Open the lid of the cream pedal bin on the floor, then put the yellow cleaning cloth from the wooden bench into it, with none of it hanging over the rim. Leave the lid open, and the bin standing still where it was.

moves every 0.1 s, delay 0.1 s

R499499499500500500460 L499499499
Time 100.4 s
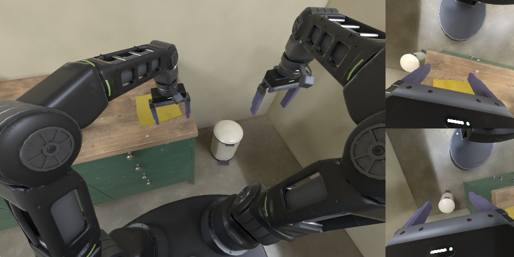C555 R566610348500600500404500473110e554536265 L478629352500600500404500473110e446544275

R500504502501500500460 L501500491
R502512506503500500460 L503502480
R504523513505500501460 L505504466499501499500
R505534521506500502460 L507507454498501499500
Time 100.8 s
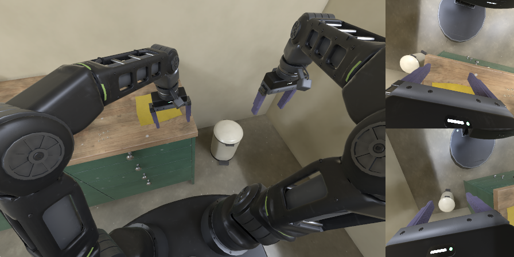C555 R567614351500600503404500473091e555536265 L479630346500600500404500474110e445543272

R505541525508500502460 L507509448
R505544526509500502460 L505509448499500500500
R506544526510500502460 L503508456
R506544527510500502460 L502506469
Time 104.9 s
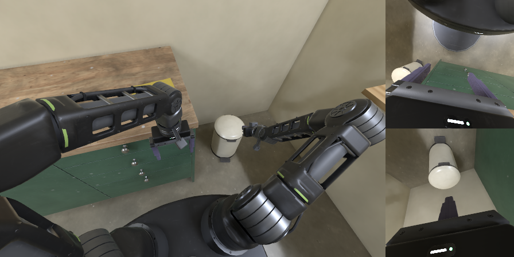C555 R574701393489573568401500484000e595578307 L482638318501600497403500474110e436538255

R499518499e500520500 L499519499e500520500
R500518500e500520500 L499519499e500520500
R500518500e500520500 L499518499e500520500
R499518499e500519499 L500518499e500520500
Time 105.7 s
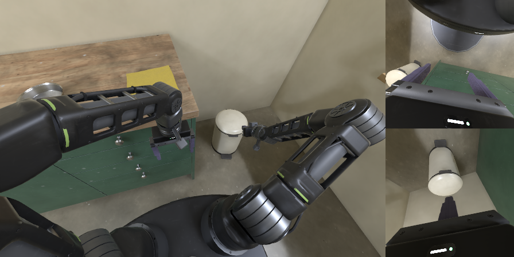C555 R574701393489573568401500484000e595578307 L482638318501600497403500474110e437538255

R499519499e500520500 L499519499e500520500
R499518500e500520499 L500518499e500520500
R500518500e500519499 L500519499e500520500
R500519499e500520500 L500520499e500520501
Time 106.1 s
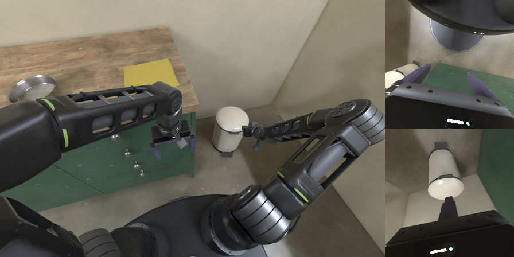C555 R574700393489573568401500484000e595578307 L482637318501600498403500474110e437538255

R499519499e500520500 L499520499e500520501
R500519499e500520500 L499520499e500520500
R500518500e500520500 L499519499e500520500
R500518500e500520500 L500518499e500520500
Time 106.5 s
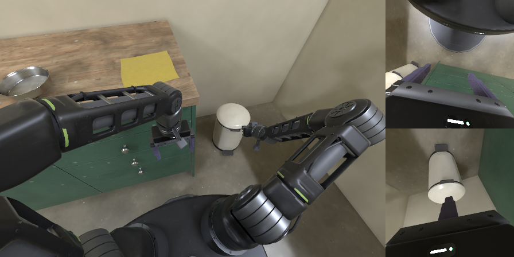C555 R574701393489573568401500484000e595578307 L482638318501600497403500474110e436538255

R500518499e500520500 L500518499e500520500
R499518499e500519499 L499518499e500520500
R499515499e499517498 L499516499e500520499
R500511500e499513497 L500512499e500518498
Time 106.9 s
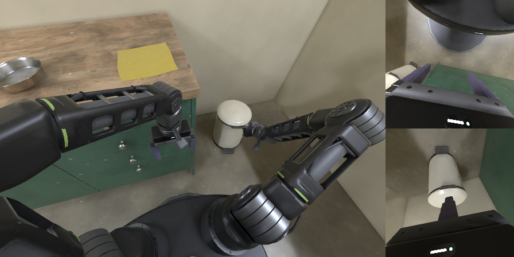C555 R574700393489573568401500484000e594577307 L482637318501600497403500474110e436538255

R500506500e499508498 L500507499e500511499
hold
hold
R499506500
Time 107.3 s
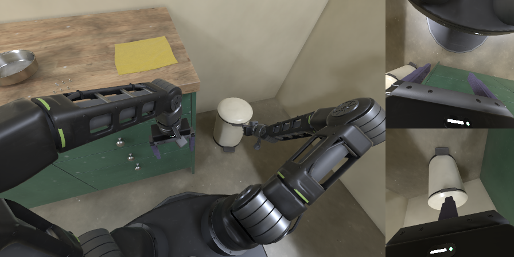C555 R574698393489573568401500484000e594575307 L482635318501600497403500474110e436537254

R499513500
R499522501
R499531503
R499542505
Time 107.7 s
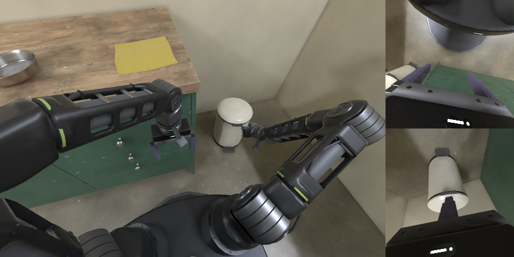C555 R574706393489573568401500484000e596584311 L482636318501600498403500474110e436537255

R498548507
R497547512
R497542516499500500500 L499500499
R497528519
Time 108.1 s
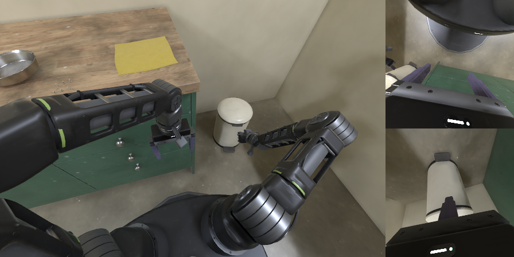C555 R573727398488573567401500483000e596604318 L482636318501600498403500474110e436537254

R498512521500500499500
R500499522
R500490519
R500482513
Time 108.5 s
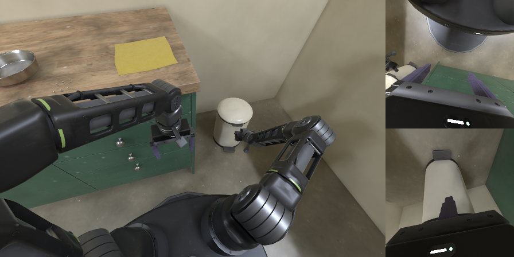C555 R573732407489573567401500483000e593608322 L482636318501600498403500474110e436537254

R500475507
R500468503501501500500
R500460504502501500500
R499452509503501501500
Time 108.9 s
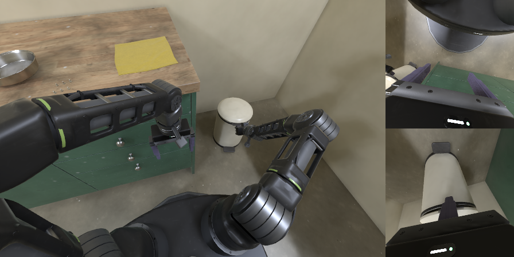C555 R573720410489573568401500484000e591596321 L482636318501600497403500474110e436537254

R499447515504502501500
R499448524505503501500
R499451532506502501500
R499454538507502500500
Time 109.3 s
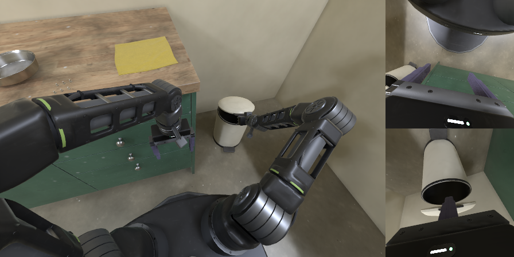C555 R573699418491569572401500487000e588583319 L482636318501600497403500474110e436537255

R499458541507503500500
R499461543507504501500
R499463544507504501500
R499466546507504500500
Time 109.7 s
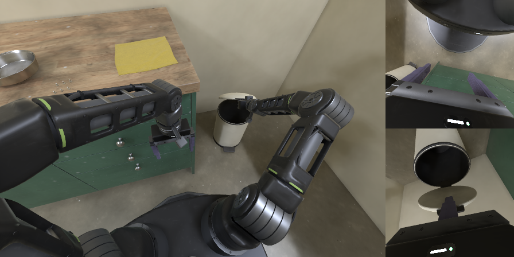C555 R572681436494561579400500492000e582581322 L482636318501600498403500474110e436537254

R500470548508504500500
R500475550508504500500
R500481551508504500500
R500486547508504500500
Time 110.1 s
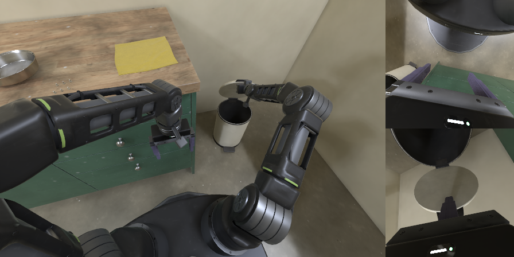C555 R572669459498552585400500498000e573589331 L482636318501600498403500474110e436537254

R500492540507504499500
R500496529505503499500
R500498517503502500500
R501499507502501500500
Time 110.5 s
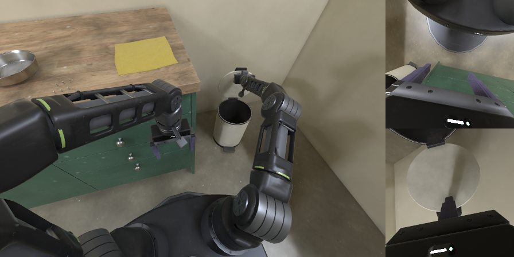C555 R572666475502545589400500502000e566601337 L482636317501600498403500474110e436537254

hold
R500500499
hold
R499498498
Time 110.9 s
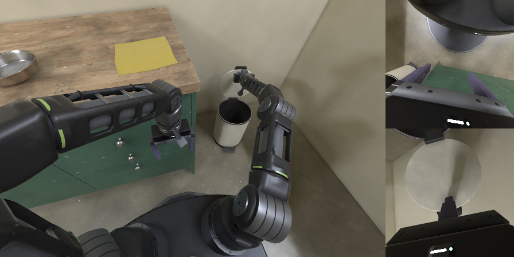C555 R572667476502544590400500503000e566602337 L482636317501600498403500474110e436537254

R495492495497498500500
R489484491494496500500
R482473486492493500500
R475465482489491499500
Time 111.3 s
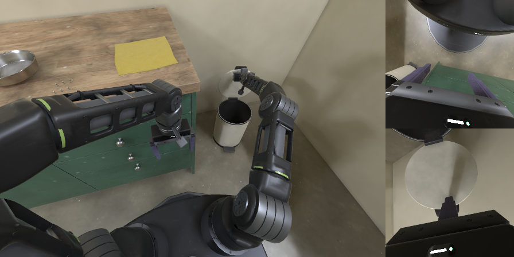C555 R569662473499549587400500498000e566593335 L482636317501600497403500474110e436537254

R473459480489491499500
R473458479490491499540
R474458479491492499540
R474457479492492499540
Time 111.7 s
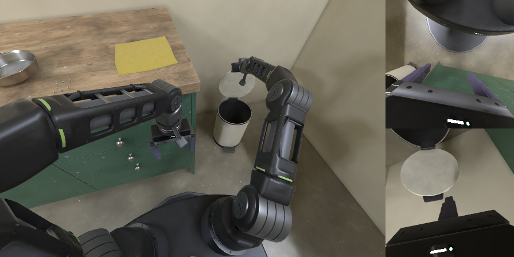C555 R558645465488562578401500485000e564577330 L482636317501600497403500474110e436537254

R474457478492493499540
R474457478493493499540
R474457478495494499540e488477487
R474457478495494499540e488479487
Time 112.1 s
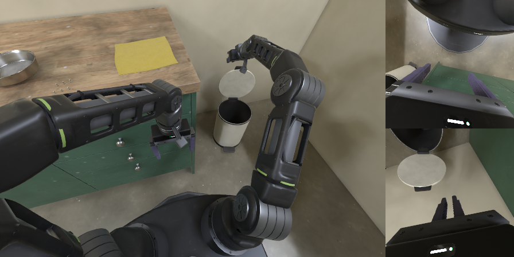C555 R547627455482569570403500475026e560565323 L482636317501600497403500474110e436537254

R473457477496494499540
R474457477497495499535
R473459477497495499500
R473459476497495499500
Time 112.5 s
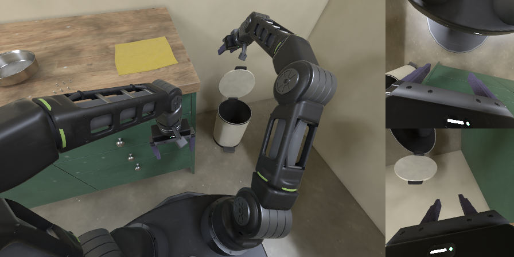C555 R536608446478573564405500467062e557557316 L482636317501600497403500474110e436537254

R472460475498495499500
R471461474498495499500
R470462473498495499500
R470464473499496500500
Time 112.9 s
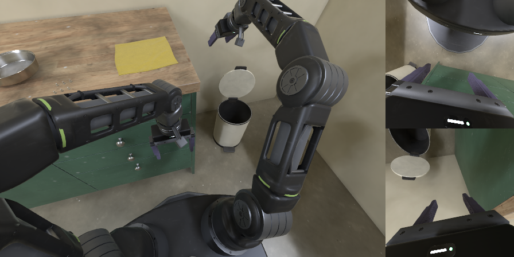C555 R523591435474576560408500460075e554551310 L482636318501600497403500474110e436537255

R470466472499496500500
R469467471498495499500
R467469470499495499500
R466472468499495500500
